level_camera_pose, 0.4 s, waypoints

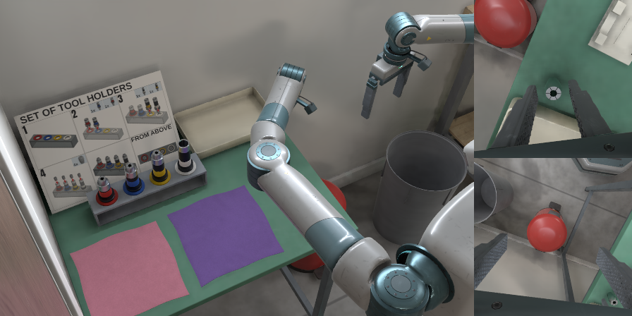R 430 1157 1178, 0 100 0, -77 0 -64, 128. L 135 1328 1199, -10 99 5, -48 0 -87, 45. Base. Camera 1366, 1 77 64, 100 -1 0
R608789544500600500423500436128 L534832550490599505452500413045 B500500500

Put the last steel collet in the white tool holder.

L534832550490599505452500413000
